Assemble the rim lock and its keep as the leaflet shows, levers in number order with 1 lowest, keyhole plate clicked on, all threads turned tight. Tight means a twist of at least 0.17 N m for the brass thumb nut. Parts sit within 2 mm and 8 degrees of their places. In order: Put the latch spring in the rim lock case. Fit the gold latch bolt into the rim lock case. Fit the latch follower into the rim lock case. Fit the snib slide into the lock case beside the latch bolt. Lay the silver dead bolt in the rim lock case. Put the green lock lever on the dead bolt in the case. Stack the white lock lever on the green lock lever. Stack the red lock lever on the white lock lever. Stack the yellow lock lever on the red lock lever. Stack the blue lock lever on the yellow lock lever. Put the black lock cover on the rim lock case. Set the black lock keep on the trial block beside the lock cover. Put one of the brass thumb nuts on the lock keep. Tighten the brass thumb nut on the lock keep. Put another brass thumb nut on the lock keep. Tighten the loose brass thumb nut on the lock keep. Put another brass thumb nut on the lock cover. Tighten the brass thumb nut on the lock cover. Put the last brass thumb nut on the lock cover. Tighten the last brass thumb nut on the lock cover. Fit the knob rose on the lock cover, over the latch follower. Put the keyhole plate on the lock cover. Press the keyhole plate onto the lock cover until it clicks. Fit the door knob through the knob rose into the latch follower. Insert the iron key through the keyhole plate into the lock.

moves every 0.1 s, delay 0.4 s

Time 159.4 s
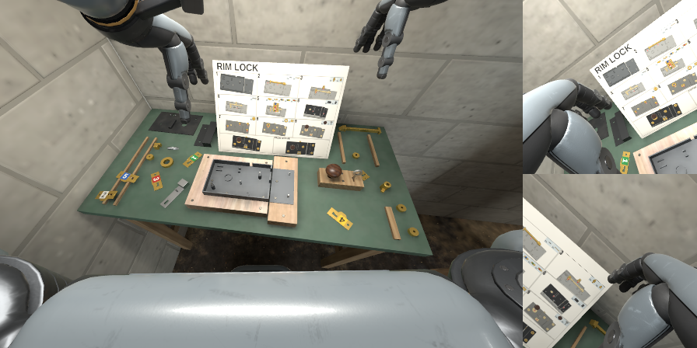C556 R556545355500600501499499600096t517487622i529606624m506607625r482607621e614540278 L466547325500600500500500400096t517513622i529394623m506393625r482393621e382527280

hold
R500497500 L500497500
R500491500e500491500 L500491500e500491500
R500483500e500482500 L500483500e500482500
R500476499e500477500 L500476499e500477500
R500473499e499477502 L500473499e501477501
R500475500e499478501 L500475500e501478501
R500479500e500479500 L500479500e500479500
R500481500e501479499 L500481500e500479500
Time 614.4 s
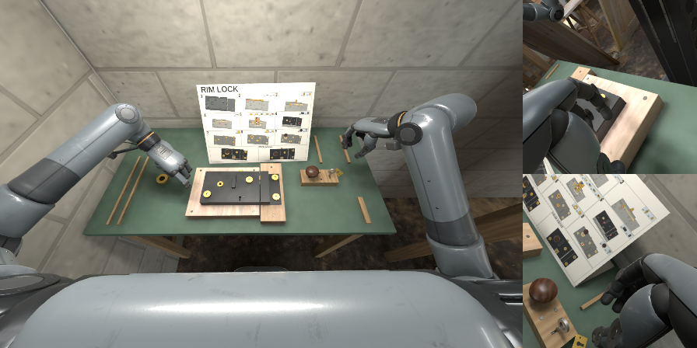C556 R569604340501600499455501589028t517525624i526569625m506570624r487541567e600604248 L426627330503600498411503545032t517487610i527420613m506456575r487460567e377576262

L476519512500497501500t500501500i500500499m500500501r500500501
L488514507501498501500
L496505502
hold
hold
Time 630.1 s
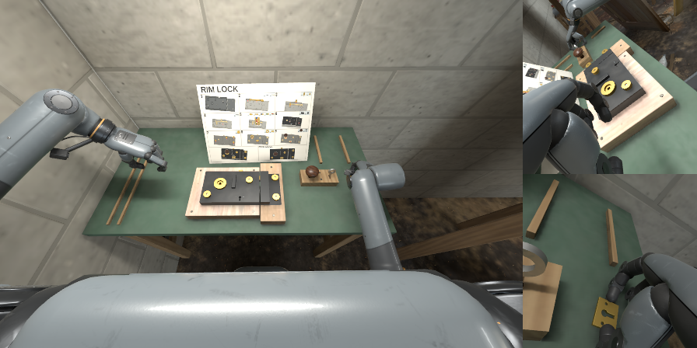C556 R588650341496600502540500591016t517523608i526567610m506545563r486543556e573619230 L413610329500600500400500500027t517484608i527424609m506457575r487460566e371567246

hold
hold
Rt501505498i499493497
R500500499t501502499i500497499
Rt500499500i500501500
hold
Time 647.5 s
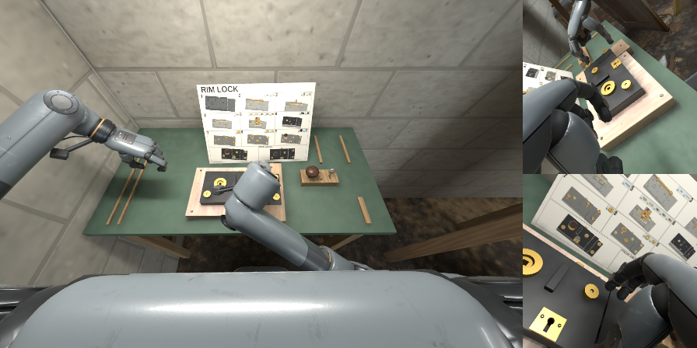C556 R492622319497600501508499600077t517499624i528593625m506592624r487540566e555621250 L413610329500600500400500500027t517484608i527424609m506457575r487460566e371567246

R548498519500485500500t500502500i500499500m500499500r500500501
R547497519500485499500r500500501
R546497519501485499500i500502500
R543498518501486500500
R536498515501488500500
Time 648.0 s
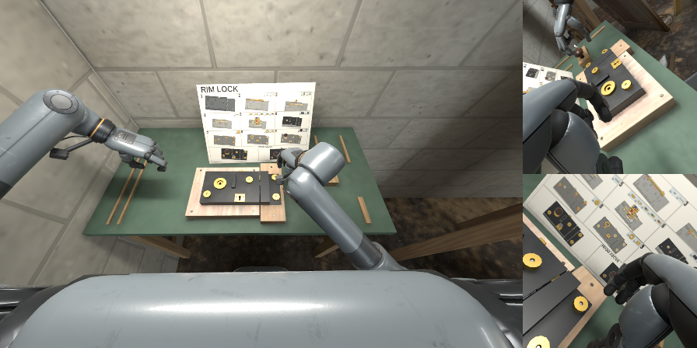C556 R520621331498600501474498597054t517512624i527583625m506582624r487540566e576618247 L413610329500600500400500500027t517484608i527424609m506457575r487460566e371567246

R527499511501491499500
R514499505500495499500
hold
R499500500500500500500
R499500500
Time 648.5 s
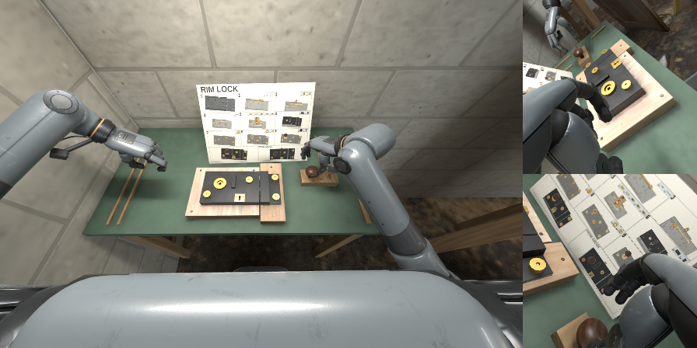C556 R542620340499600502450498586058t517510624i527584625m506584624r487540567e590611246 L413610329500600500400500500027t517484608i527424609m506457575r487460566e370567246

R500504500
R500515499500501500500
R499524499
R499526499
R500524500
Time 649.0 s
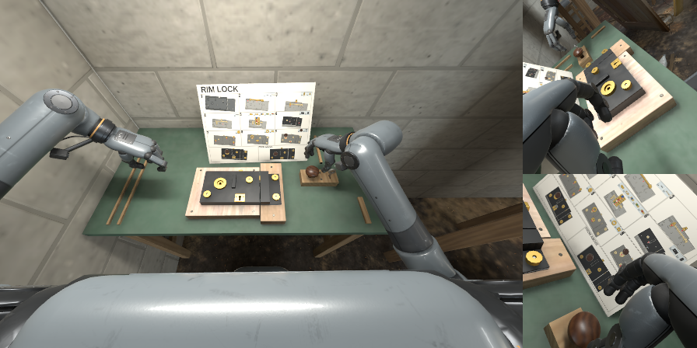C556 R545620341499600502447498585058t517510624i527584625m506584624r487540567e592610247 L413610329500600500400500500027t517484608i527424609m506457575r487460566e371567246

R500519500
R500513500
R500507500
hold
hold
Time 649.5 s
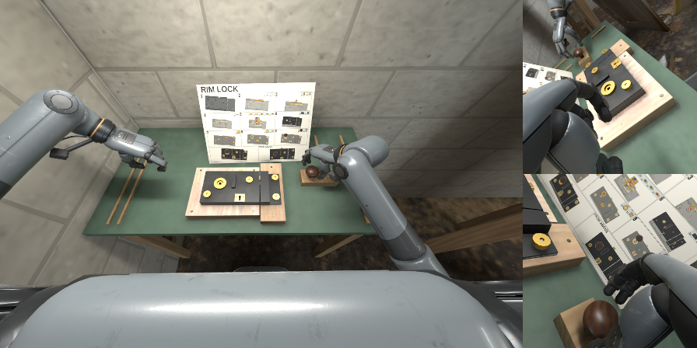C556 R544632340499600502448498585058t517510624i527584625m506584624r487540567e591611242 L413610329500600500400500500027t517484608i527424609m506457575r487460566e371567247

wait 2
Rt500504500i500496500m500496500
Rt500505500i500495500m500495500
Rm500495500
Rt500504500i500495500m500495500
Rt500504500i500495500m500495500
Rt500504500i500495500m500495500
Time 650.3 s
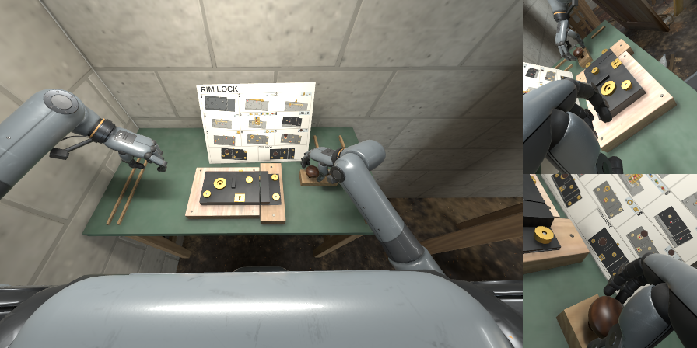C556 R544634340499600502448498585056t517510624i527583625m506583624r487540567e590611241 L413610329500600500400500500027t517484608i527424609m506457575r487460566e371567246

Rt500503500i500499500m500499500r500500499
Rt501510499i500497499m500497499r500500497
Rt501516497i500494498m500495498
Rt501516497i499493499m500494498r500500497
Rt501516497i499490499m500491498r500500497
Rr500500497
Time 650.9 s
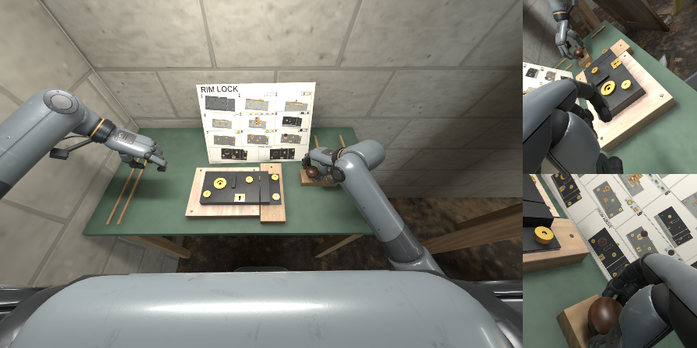C556 R544634341499600502448498585045t517515624i526576625m506576625r487540567e590611241 L413610329500600500400500500027t517484608i527424609m506457575r487460566e371567246

Rr500500497
Rr500500497
hold
R500498500r500501497
R500495500
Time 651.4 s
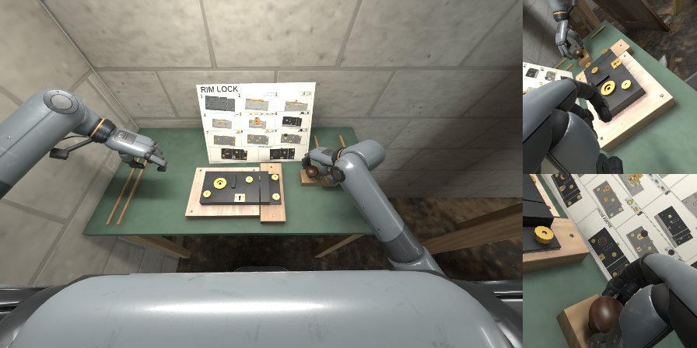C556 R544634340499600502448498585043t517517623i526576625m506576624r487540562e591611241 L413610329500600500400500500027t517484608i527424609m506457575r487460566e371567246

R499489500
R499480500r500501499
R496473499
R486473497
R473478495
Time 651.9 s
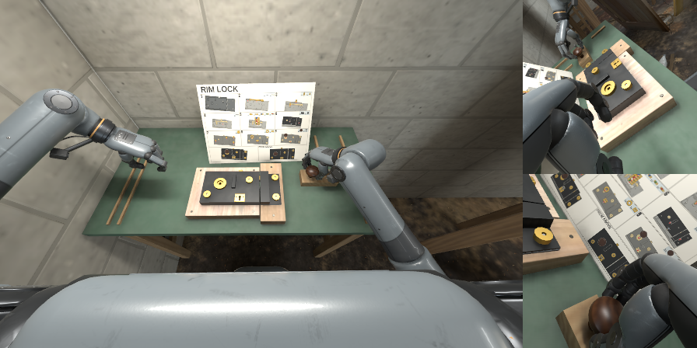C556 R544633340499600502448498585043t517517623i526576625m506576624r487541557e591611241 L413610329500600500400500500027t517484608i527424609m506457575r487460566e371567246

R459484494501500500500e484507517
R450488492
R447492491
R447493491500500501500
R448494491
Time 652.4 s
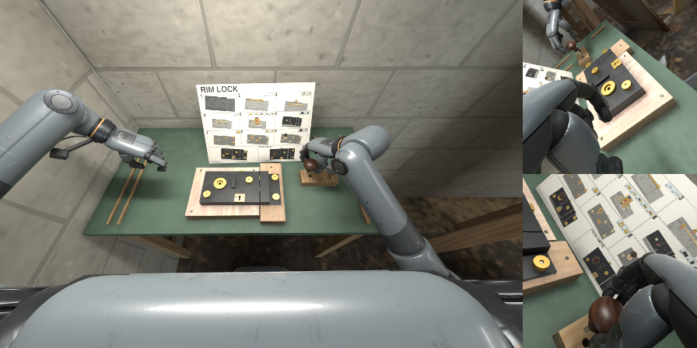C556 R538621339499600502448498585043t517517623i526576625m506576624r486542557e590611247 L413610329500600500400500500027t517484608i527424609m506457575r487460566e370567246

R448494491
R447494492
R447494492501499501500
R447494491
R447494490e467496522
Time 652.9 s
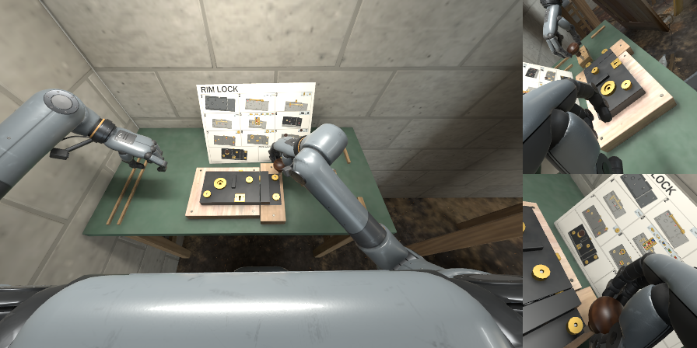C556 R510616335498600503448497586043t517517623i526576625m506576624r486542557e578615258 L413610329500600500400500500027t517484608i527424609m506457575r487460566e371567246

R447494491e476488532
R449497492e485480539
R455504493501500501500e491477538
R465510494e495479530
R482509497e498488515
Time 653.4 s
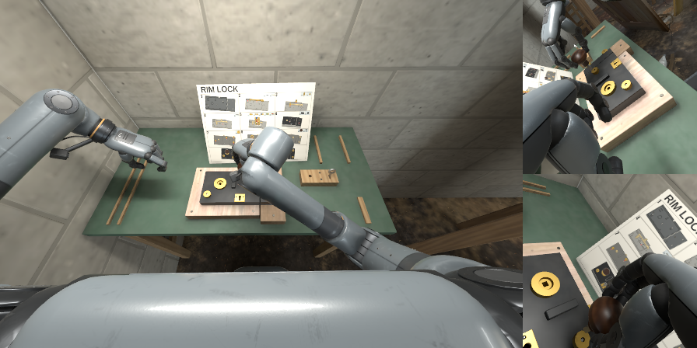C556 R481613330498600504448496585043t517517623i526576625m506576624r486542557e561615271 L413610329500600500400500500027t517484608i527424609m506457575r487460566e371567246

R496505499
hold
hold
hold
hold
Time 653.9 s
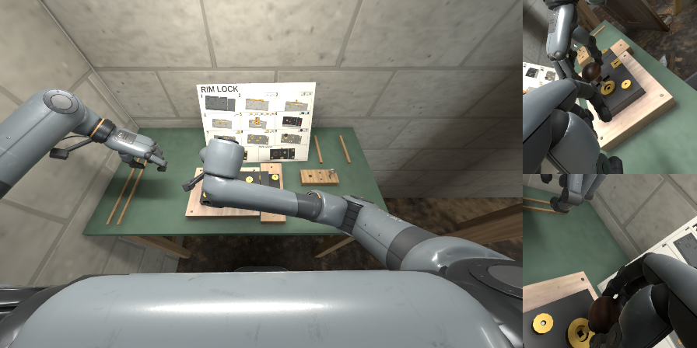C556 R460615327498600505448494585043t517517623i526576625m506576624r486542557e556605287 L413610329500600500400500500027t517484608i527424609m506457575r487460566e371567246

R500503500499496500500
R501506500499493500500
R502505500499495500500
hold
hold
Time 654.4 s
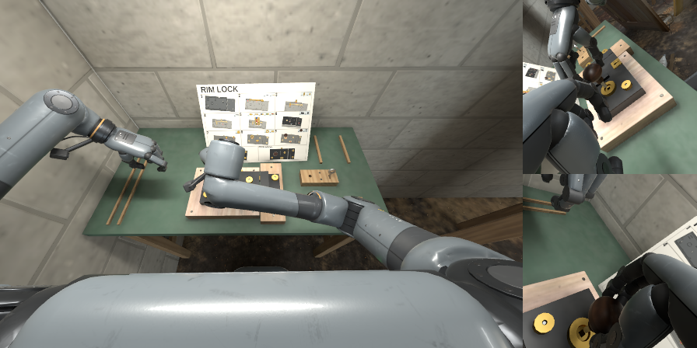C556 R460616327497600505448494585043t517517623i526576625m506576624r486542557e556605287 L413610329500600500400500500027t517484608i527424609m506457575r487460566e371567246

hold
R500500499
R500500498501499500500
R501502499
R501504500
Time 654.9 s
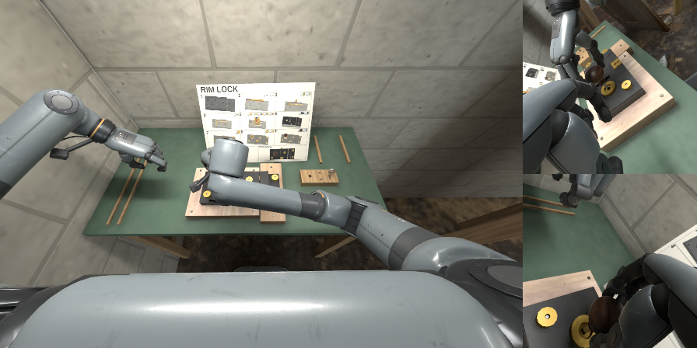C556 R460618327497600504442495582043t517517623i526576625m506576624r486542557e558605287 L413610329500600500400500500027t517484608i527424609m506457575r487460566e371567246

R500505500
R500505500
R500505500
R500505500
R500505499
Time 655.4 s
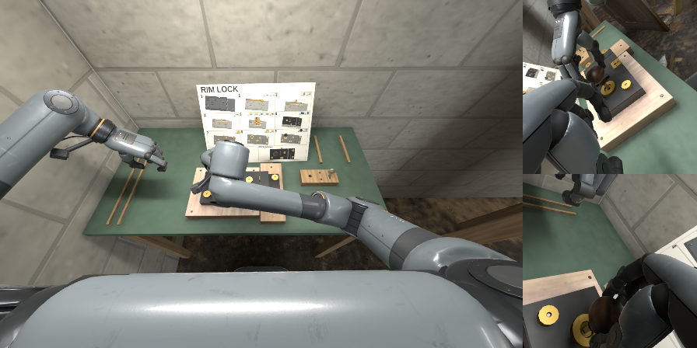C556 R460619327497600504442495581043t517517623i526576625m506576624r486542557e559605286 L413610329500600500400500500027t517484608i527424609m506457575r487460566e371567246

R500504499
R500505500
R500505500
R501505500
R501505500
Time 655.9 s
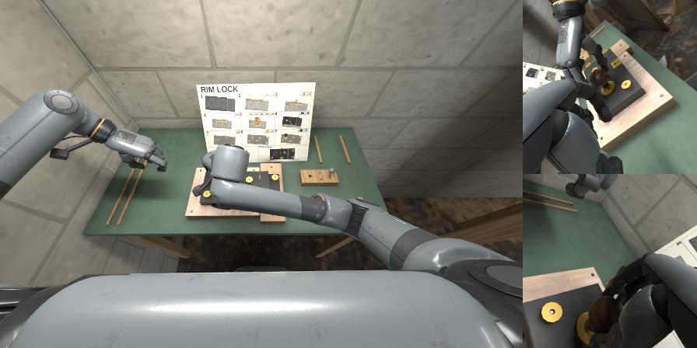C556 R460622327497600504442495581043t517517623i526576625m506576624r486542557e559606285 L413610329500600500400500500027t517484608i527424609m506457575r487460566e371567246

R500504500
R500502500
hold
hold
hold
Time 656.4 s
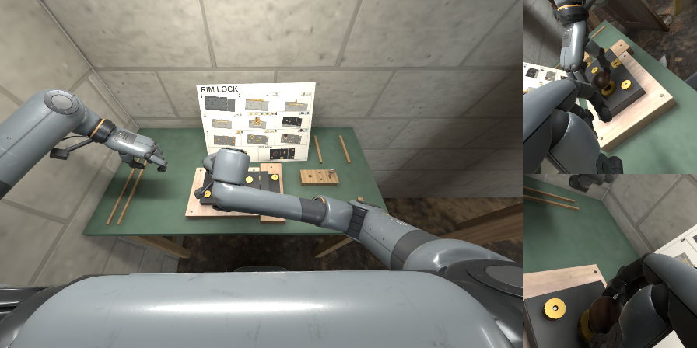C556 R460625327497600504442495581043t517517623i526576625m506576624r486542557e560607284 L413610329500600500400500500027t517484608i527424609m506457575r487460566e371567246

hold
hold
R501499499
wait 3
Rt501508499i500496499m500496499
Rt500499500i500499500m500499500
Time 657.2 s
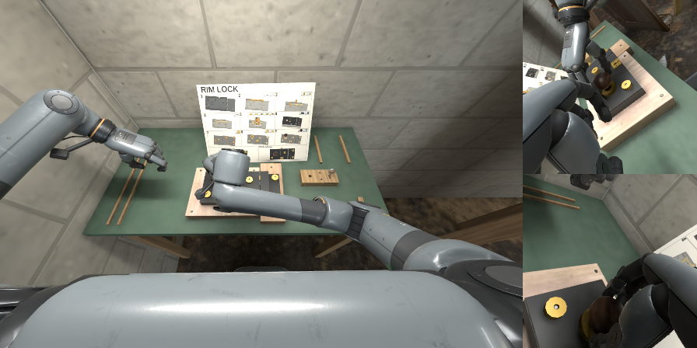C556 R460625327497600504442495581043t517517623i526576625m506576624r486542557e560607284 L413610329500600500400500500027t517484608i527424609m506457575r487460566e371567246

Ri500501500m500501500
Rt500499500i500502500m500502500
Rt500499500i500502500m500502500
Rt500498500i500503500m500503500
Rt500497500
Rt500498500
Ri500501500m500501500r500499504
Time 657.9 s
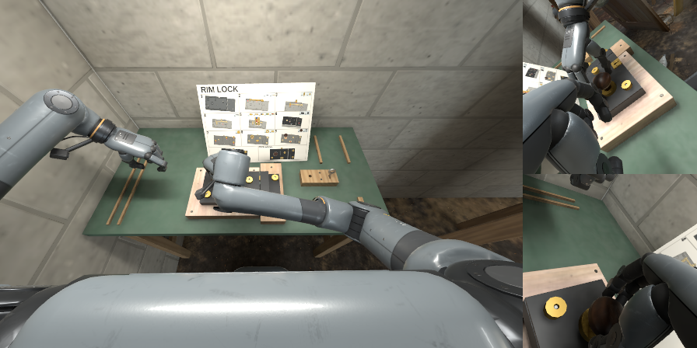C556 R460625327497600504442495581047t517515624i526578625m506577625r486542557e560607284 L413610329500600500400500500027t517484608i527424609m506457575r487460566e371567246

Rr500499505
R500489500r500499505
R500470500r500499505
R500468499r500499505
R499483499
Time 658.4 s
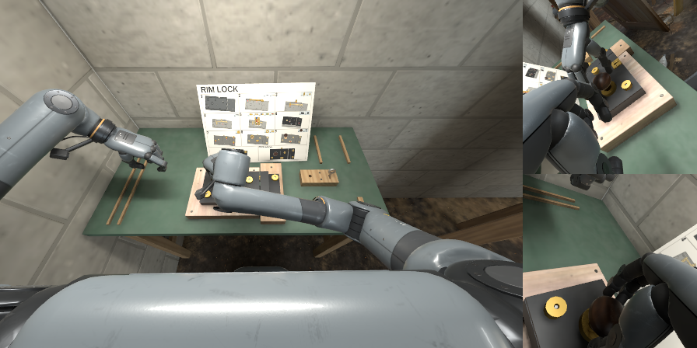C556 R460625327497600504442495581052t516512624i527581625m506580625r487542557e560607284 L413610329500600500400500500027t517484608i527424609m506457575r487460566e371567246

R500496499
Rr500500501
hold
R500500500
R502500501t500503500i500497500m500497500
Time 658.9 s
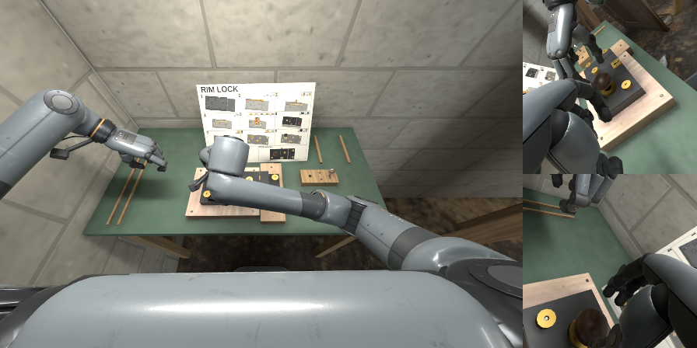C556 R460615326497600504442495581052t516512623i527581625m506581625r487540566e557605287 L413610329500600500400500500027t517484608i527424609m506457575r487460566e371567246

R514500508502502500500t500509500i499492500m500492500
R528501516503505501500t500512500i499488500m500488500e525500495
R540502521503507502500t500511500i499488500m500488500e533501491
R546502524504508503500t500509500i499494500m500495500e535501487
R547501525504508503500t500503500i500496500m500496500
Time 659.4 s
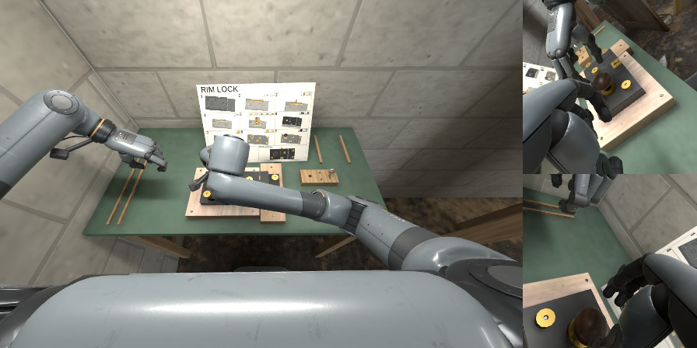C556 R462615327497600505442494581049t516514624i526579625m506579625r487540567e558605287 L413610329500600500400500500027t517484608i527424609m506457575r487460566e371567246

R547501524504508502500t500503500
R548502522504509501500t501507498i500494499m500495499r500500499
R550502519504509501500t500501500i500499500m500499500r500501500
R551502515505508502500r500500501
R552502511505508502500t500498501r500500501e533494472
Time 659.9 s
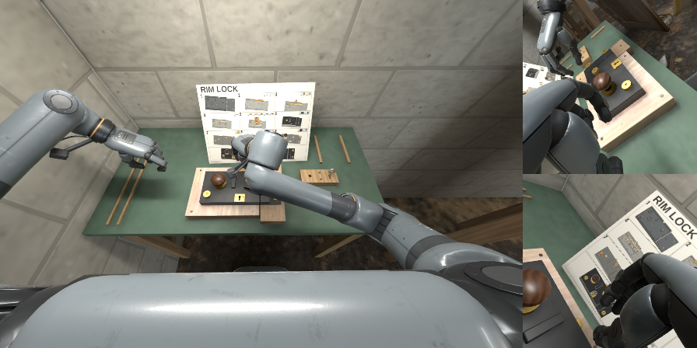C556 R484615339494599512454486588023t516527624i525566625m506566625r487540567e574605281 L413610329500600500400500500027t517484608i527424609m506457575r487460566e370567246

R552502506504509501500e531492470
R553502503504509501500e529491466
R552502499505508501500e527490462
R553502495505508500500e525489459
R553502492505509500500e522487457
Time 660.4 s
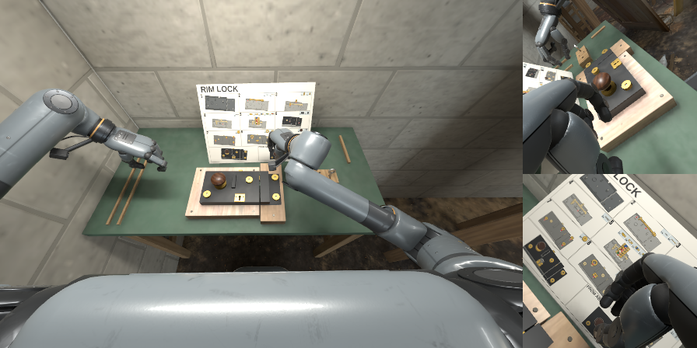C556 R512616348493597521469478592020t517529624i525565625m506565625r487540567e592603268 L413610329500600500400500500027t517484608i527424609m506457575r487460566e370567246

R551502490505509501500
R550503488504508500500
R549503488504508500500
R542502490504507500500
R532502492503506500500
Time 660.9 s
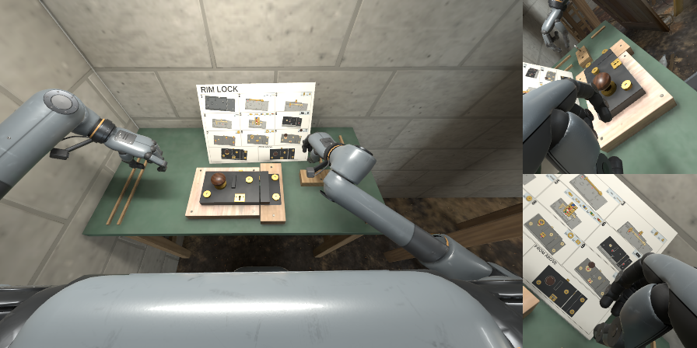C556 R541618346496595531485469594020t517529624i525565625m506565625r487540567e606597247 L413610329500600500400500500027t517484608i527424609m506457575r487460566e371567246

R518501496
hold
hold
hold
R500500500
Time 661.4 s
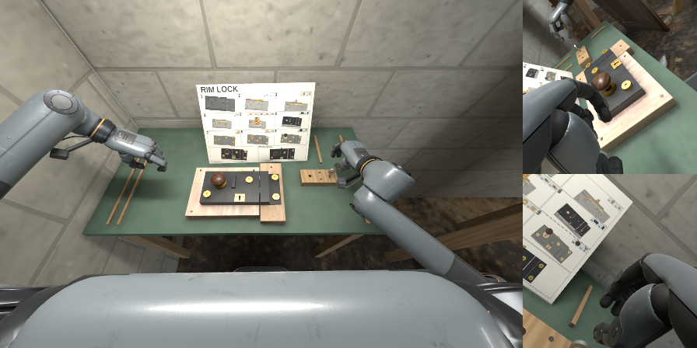C556 R563619341499593537497463593020t517529624i525565625m506565625r487540567e610591225 L413610329500600500400500500027t517484608i527424609m506457575r487460566e370567247

hold
R500507499
R500519498500501500500
R500526498500502500500e490511494
R500526499
R500523500
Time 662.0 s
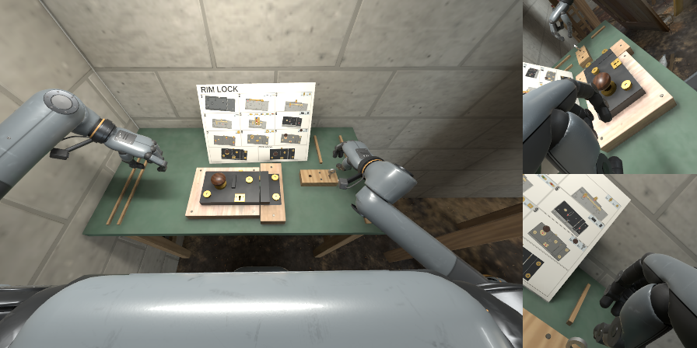C556 R563619341500593537497463593020t517529624i525565625m506565625r487540567e611591224 L413610329500600500400500500027t517484608i527424609m506457575r487460566e371567247

R500518500
R500511500
hold
hold
hold
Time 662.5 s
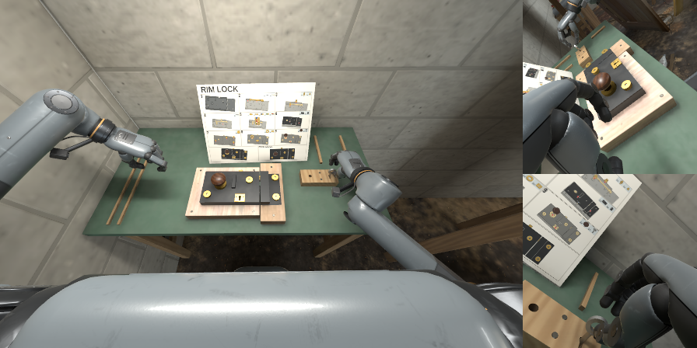C556 R563630341500593537499463593020t517529624i525565625m506565625r487540567e606596221 L413610329500600500400500500027t517484608i527424609m506457575r487460566e371567246

Rt500506500i499494500m500495500
hold
Rt500506500i499494500m500495500
Rt500505500i499494500m500495500
Rt500505500i499494500m500495500
Rt500505500i499494500m500494500
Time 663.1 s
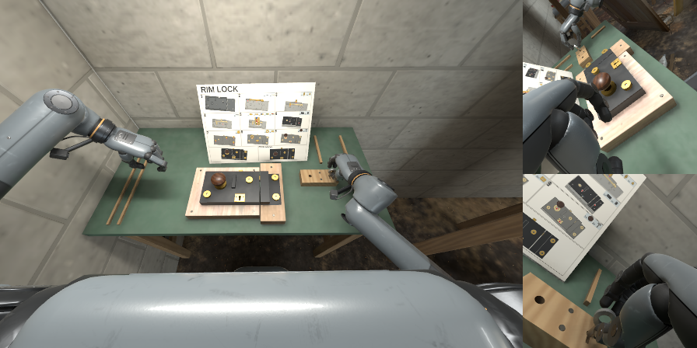C556 R563633341500593537499463593017t517530624i525563625m506564625r487540567e605597221 L413610329500600500400500500027t517484608i527424609m506457575r487460566e371567246

Rt500505500m500495500
Rt501506498i500495498m500498498r500500499
Rt501512495i499492496m500496496r500500497
Rt502518492i499491495m500493495
Rt502516493r500500497
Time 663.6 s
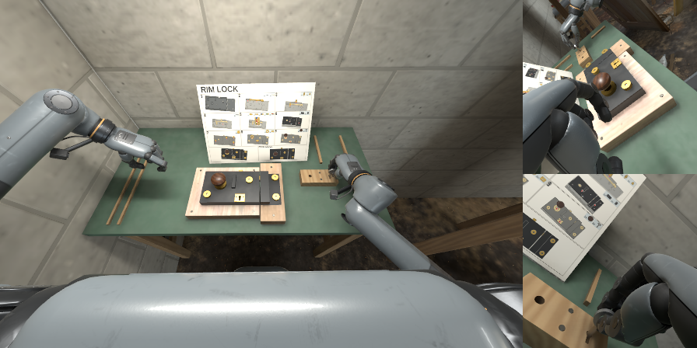C556 R563633341500593537499463593000t517538624i524554626m506555625r487540567e605597221 L413610329500600500400500500027t517484608i527424609m506457575r487460566e371567247

R500497500i499490496m500491496r500500497
R501493500r500500497
R501485500i499491497r500500497
R500476500
R493472501m500492496r500500497
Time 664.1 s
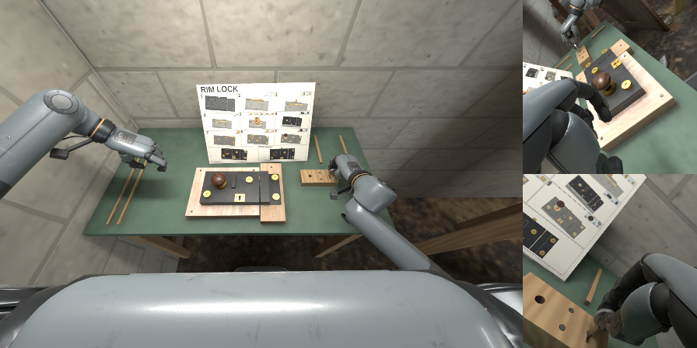C556 R563633341500593537499463593000t517541623i524552624m506554624r487540564e605597220 L413610329500600500400500500027t517484608i527424609m506457575r487460566e371567246

R482475502
R468481504500500499500e496511524
R457488505r500501499e488520532
R450492506500501500500e480525536
R448494505500501500500e474526537
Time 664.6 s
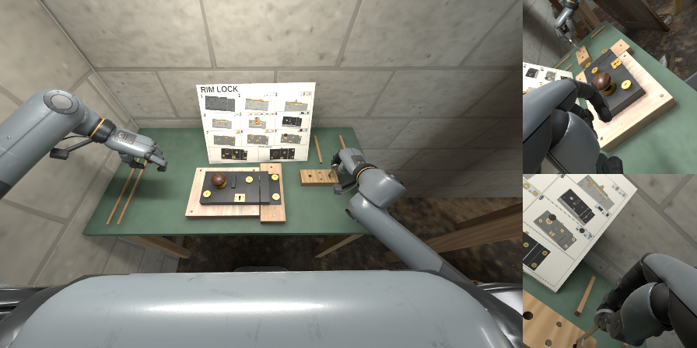C556 R562624341500593537499463593000t517541623i524552625m506554624r487540560e608594223 L413610329500600500400500500027t517484608i527424609m506457575r487460566e371567247

R448495502r500501499e471524535
R448495498e468522532
R449494494500500500500e466518528
R450495489e465516523
R451495484e465514519
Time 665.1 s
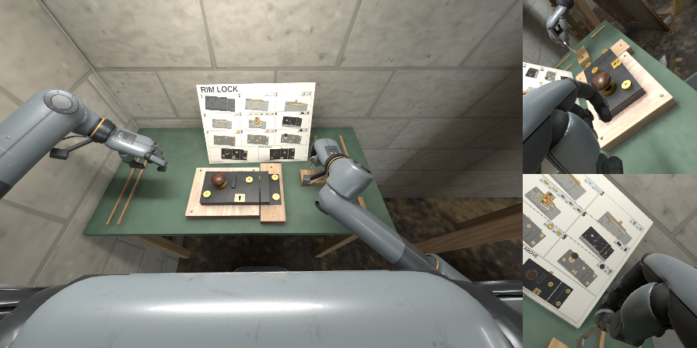C556 R539617343502593537499463593000t517541623i524552625m506554624r487541558e600605239 L413610329500600500400500500027t517484608i527424609m506457575r487460566e371567246

R453495479e465512515
R456495474500500500500e466509510
R458496470499501500500e466508506
R460496468e466507504
R461497467
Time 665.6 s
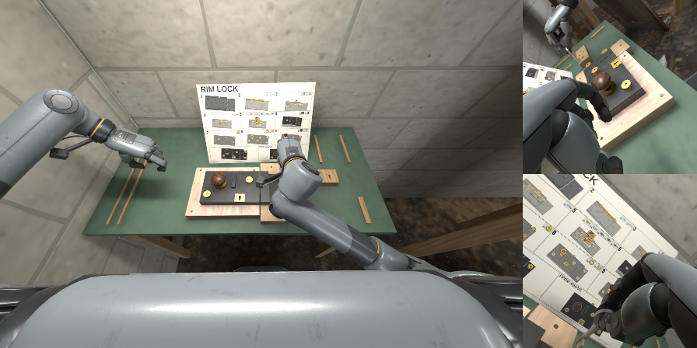C556 R512614339502593537500463593000t517541623i524552625m506554624r487542557e581614254 L413610329500600500400500500027t517484608i527424609m506457575r487460566e371567246

R463501468500500500500
R468508471
R478511479
R490508491
R498504498499500500500
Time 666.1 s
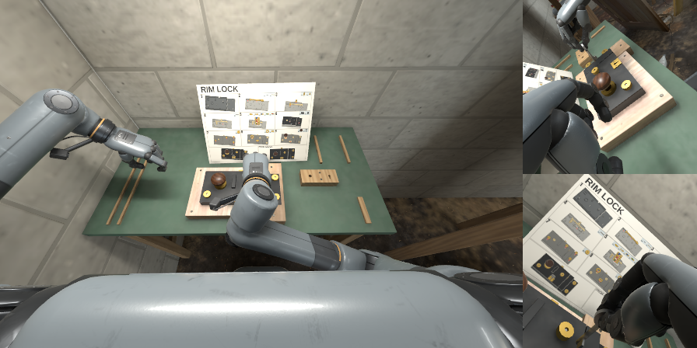C556 R489612323503593537501463593000t517541623i524552625m506554624r487542557e563619257 L413610329500600500400500500027t517484608i527424609m506457575r487460566e371567247

R501502500
hold
hold
hold
R500500502497504500500
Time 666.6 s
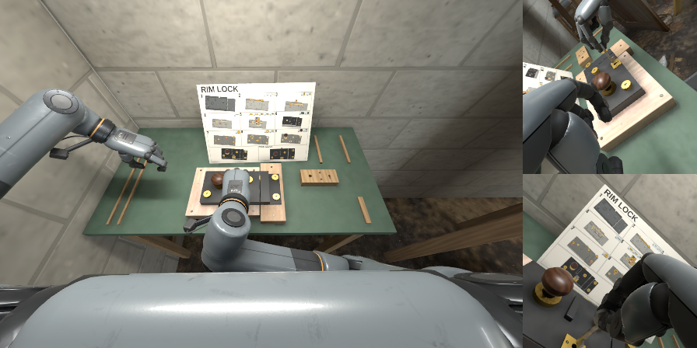C556 R479616314503593537501463593000t517541623i524552625m506554624r487542557e555620255 L413610329500600500400500500027t517484608i527424609m506457575r487460566e371567247

R499500503495508500500
hold
R500500500499502500500
hold
hold
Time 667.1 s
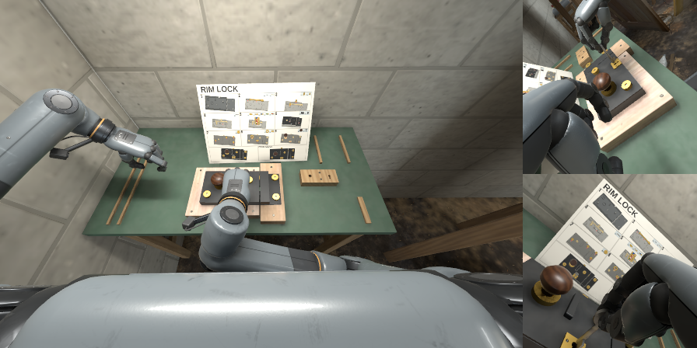C556 R479616314504594534505466594000t517541623i524552625m506554624r487542557e554621255 L413610329500600500400500500027t517484608i527424609m506457575r487460566e370567247

R500500500
R499501500
R500502499
R501503499
R501504500500501500500
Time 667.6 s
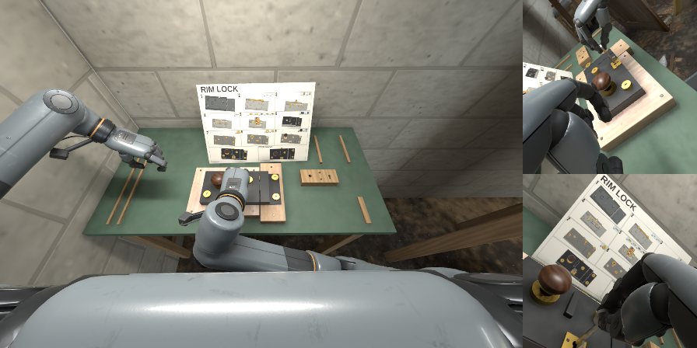C556 R479616314505595532508468594000t517541623i524552625m506554624r487542557e550621254 L413610329500600500400500500027t517484608i527424609m506457575r487460566e370567247

R500505500
R500505500e503499502
R500505500
R500504500
R500505499
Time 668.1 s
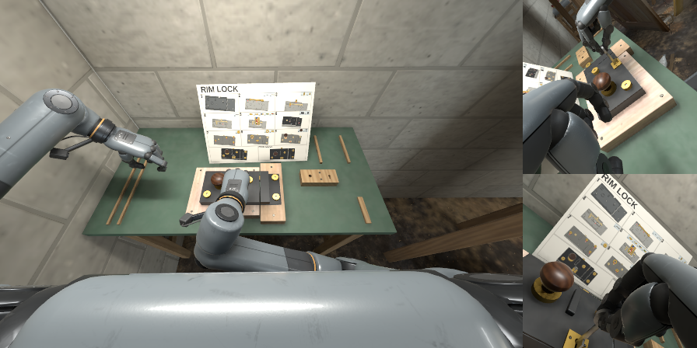C556 R479618314506595532509468594000t517541623i524552625m506554624r487542557e551621254 L413610329500600500400500500027t517484608i527424609m506457575r487460566e371567247

R500505499
R500505500
R500504500
R500504500
R501505500
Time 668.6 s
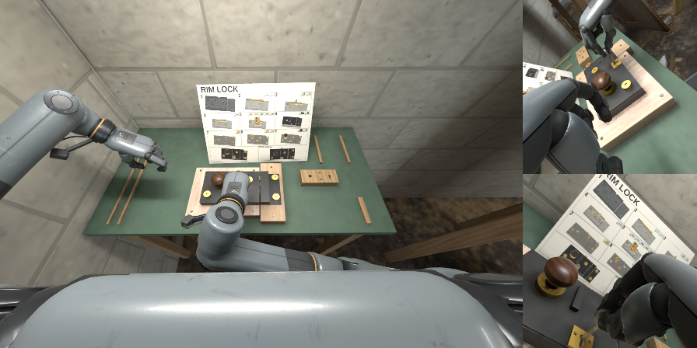C556 R479621314506595532509468594000t517541623i524552625m506554624r487542557e552621254 L413610329500600500400500500027t517484608i527424609m506457575r487460566e371567246

R501505500
R500504500
hold
hold
R500500499
